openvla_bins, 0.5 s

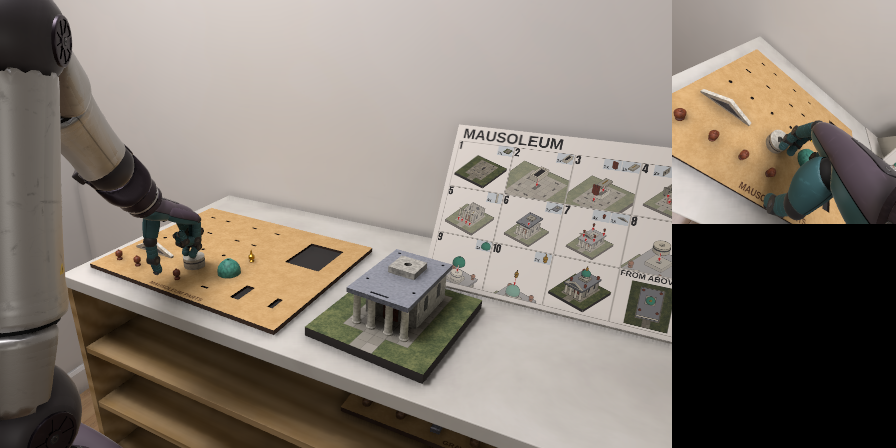R -291 61 946, 0 92 39, 50 -34 80, 61, tips 15 9 124, 24 85 126, 6 85 125, -10 41 66, -21 39 59. Base. Camera 486, 0 -92 -40

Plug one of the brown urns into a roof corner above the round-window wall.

128 145 135 128 128 128 72 128 144 128 128 114 129 128 114 128 128 128 128 128 128 128 128 128 128
